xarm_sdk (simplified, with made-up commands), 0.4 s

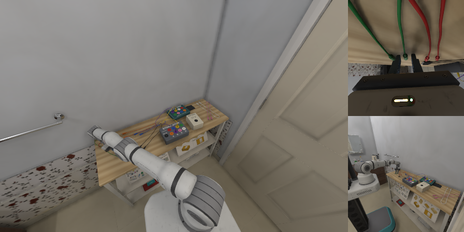R 547 355 16, -45 -55 -71, 77 -64 0, 28. Base. Head -18 43. Camera 2 124 793, 69 -23 -68, -31 -95 0
arm.set_servo_cartesian([546.8, 354.7, 15.5, -180.0, 45.1, 50.5])
arm.set_gripper_position(213)
base.move(0.0, 0.0, 0.0)
head.move(-18.2, 43.2)

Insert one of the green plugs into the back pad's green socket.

arm.set_servo_cartesian([547.0, 354.8, 14.2, -179.9, 45.0, 50.5])
arm.set_gripper_position(0)
